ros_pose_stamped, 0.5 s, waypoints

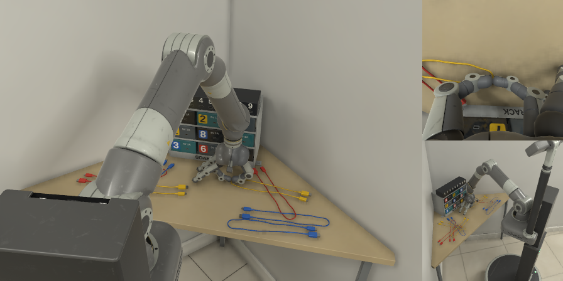R 651 -179 3, 6 1 -100, 8 100 1, 0, tips 0 -12 157, 30 125 157, 0 10 160, -30 122 160. Base. Camera -419 -239 955, 80 10 -59, 12 -99 -1
pose: {position: {x: 0.6513, y: -0.1793, z: 0.0030}, orientation: {x: 0.039, y: 0.999, z: 0.004, w: 0.028}}
gripper: {position: 0.0000}
thumb: {thumb_x: 0.0000, thumb_y: -0.0123, thumb_z: 0.1573}
index: {index_x: 0.0303, index_y: 0.1247, index_z: 0.1567}
middle: {middle_x: 0.0000, middle_y: 0.0100, middle_z: 0.1597}
ring: {ring_x: -0.0303, ring_y: 0.1217, ring_z: 0.1597}
base: {forward: 0.0000, left: 0.0000, turn_left: 0.000}

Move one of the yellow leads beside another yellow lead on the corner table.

pose: {position: {x: 0.6504, y: -0.1786, z: 0.0072}, orientation: {x: 0.039, y: 0.999, z: 0.005, w: 0.027}}
thumb: {thumb_x: 0.0000, thumb_y: -0.0100, thumb_z: 0.1576}
index: {index_x: 0.0303, index_y: 0.1253, index_z: 0.1572}
middle: {middle_x: 0.0000, middle_y: 0.0041, middle_z: 0.1598}
ring: {ring_x: -0.0303, ring_y: 0.1252, ring_z: 0.1564}
base: {forward: 0.0001, left: 0.0000, turn_left: 0.000}
